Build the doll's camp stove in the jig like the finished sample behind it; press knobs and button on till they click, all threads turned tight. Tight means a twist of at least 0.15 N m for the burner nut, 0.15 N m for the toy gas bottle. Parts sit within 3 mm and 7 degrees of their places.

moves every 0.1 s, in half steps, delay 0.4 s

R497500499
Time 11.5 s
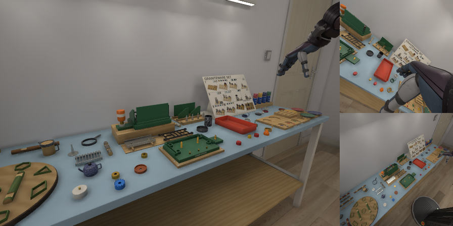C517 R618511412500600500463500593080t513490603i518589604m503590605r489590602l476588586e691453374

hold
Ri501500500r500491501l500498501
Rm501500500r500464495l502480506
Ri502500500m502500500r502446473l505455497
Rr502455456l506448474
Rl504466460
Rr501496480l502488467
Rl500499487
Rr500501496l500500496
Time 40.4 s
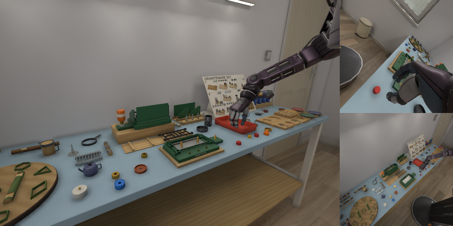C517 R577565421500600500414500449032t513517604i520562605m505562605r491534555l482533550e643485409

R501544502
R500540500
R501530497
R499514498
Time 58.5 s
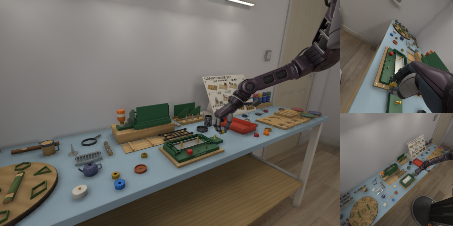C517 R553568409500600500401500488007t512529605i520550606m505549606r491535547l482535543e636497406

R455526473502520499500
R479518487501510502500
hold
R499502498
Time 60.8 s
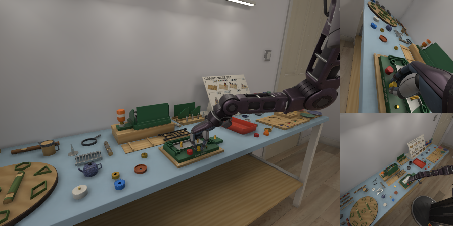C517 R529579395500600500404500526007t512529605i520550606m505549606r491535547l482535543e617524383

Rt500493499i499507499m500507499r500500503l500499501
R499500498t500496499i500505499r500499503l500498505
Rt501498500i500502500m500502500r500499506l500499503
R499498498
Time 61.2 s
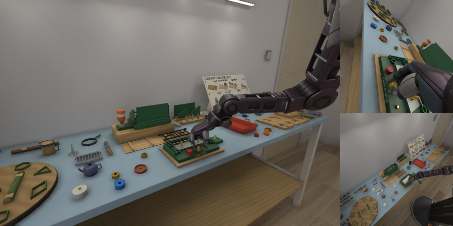C517 R529579395500600500404500526011t512527605i520552606m505551606r491535547l482535543e617524383

R500488500i500499500l501500501
R502476503501498497500t500495500i500504500m500505500r500500502
R516464516502494499500r500500502l500500501
R531458535502486499500l500500501
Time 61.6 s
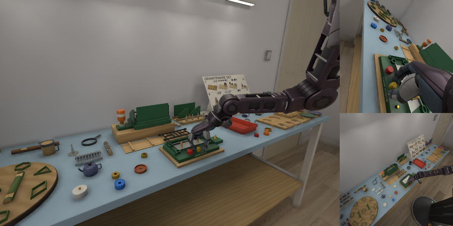C517 R529579395500600500404500526022t512522604i520557605m505557605r492534551l482533546e617524383

R551464557503478501500l500500501
R565474574503472501500l500500501
R575482585504470499500l500500501e557414577
R579486587504468499500l500500501e550406573
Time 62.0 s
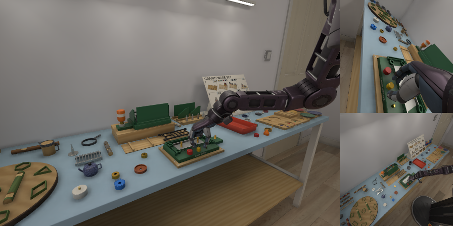C517 R530575396501600500403500525028t513519605i520560606m505560605r492534554l482533547e618523385

R577490585504468499500e539404565
R580492586504468499500l501500501e529408557
R581496580504470499500e525424541
R587498574504468499500e526442524
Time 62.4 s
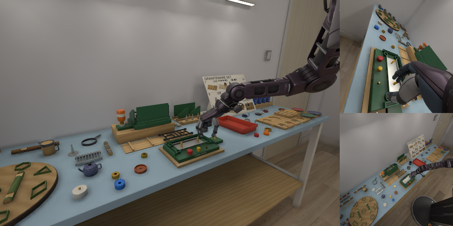C517 R541570409500600502400500509031t512517604i520561606m505562605r492534555l482533548e628510399

R596500556503468501500e531460506
R605498540504468502500
R612500526504468502500
R614500522506466501500
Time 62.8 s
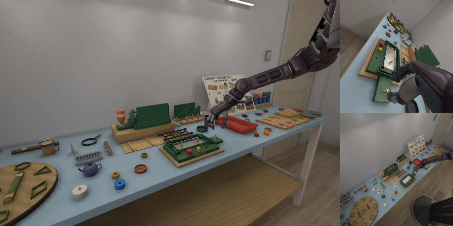C517 R556568425500600505401500488031t512517604i520561606m505562605r492534555l482533549e634494409

R614502522504466502500
R614502522504466502500
R608500521503468501500
R600494519504472499500
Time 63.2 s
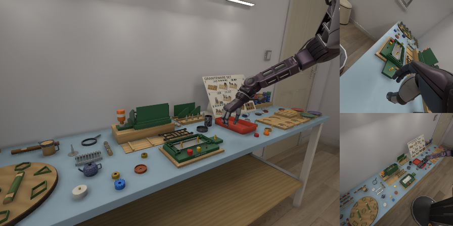C517 R578568435497600508406500466031t512517604i520561606m505562605r492534555l482533550e643486409

R575488514504478499500
R549484508503486501500
R521488503
hold
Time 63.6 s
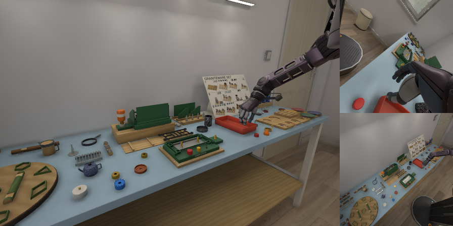C517 R596569439494599509414499449031t512517604i520561606m505562605r492534555l482533550e646484406

hold
hold
hold
R499498498
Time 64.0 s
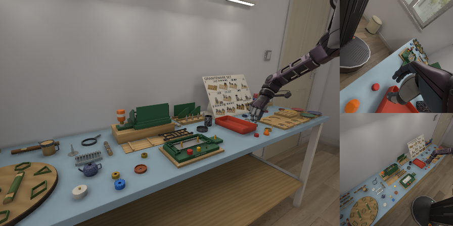C517 R607566442492599510420499441031t512517604i520561606m505562605r492534555l482533550e648482406

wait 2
R499506498
R499516498
R497530499
R497538499
R496536498
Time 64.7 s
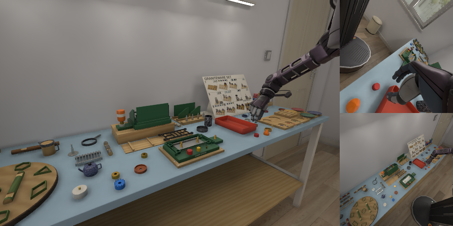C517 R607566442492599510420500441031t512517604i520561606m505562605r492534555l482533550e648482406

R498528497
hold
hold
hold
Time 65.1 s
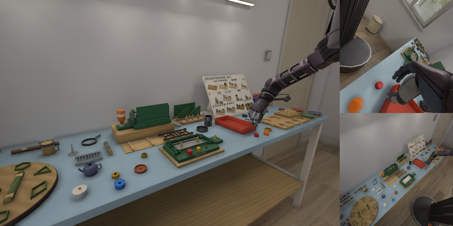C517 R607572442492599510420500441031t512517604i520561606m505562605r492534555l482533550e646487405

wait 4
R499506496
R500514490
R502526484
R502532482
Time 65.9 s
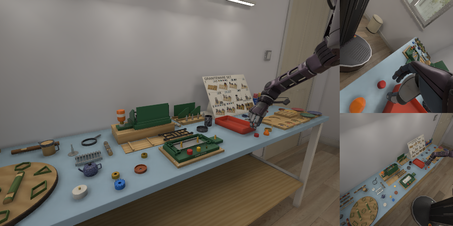C517 R607575442492599510420500441031t512517604i520561606m505562605r492534555l482533550e644491404

R500536486500498500500
R499532491
R497526495
R498518497
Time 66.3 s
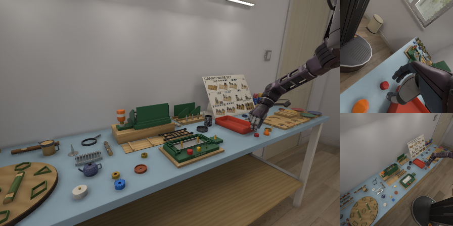C517 R608578440492599510420500441031t512517604i520561606m505562605r492534555l482533550e644492403

R497510499
hold
hold
Rt500505500i500494500m500495500
